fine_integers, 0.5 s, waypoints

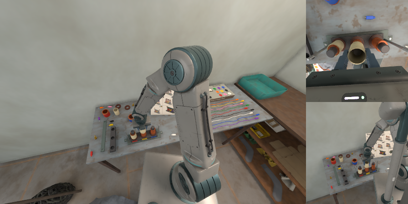R 331 266 147, 10 3 -99, 32 -95 0, 42. Base. Head 6 49. Camera 1 158 810, 66 7 -75, 10 -99 0
33065,26619,14744,-30837,-5087,-1613,4203,0,0,0,1008,8501

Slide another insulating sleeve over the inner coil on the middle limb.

33074,26630,12568,-30841,-5080,-1611,3610,-4,0,0,1035,8507
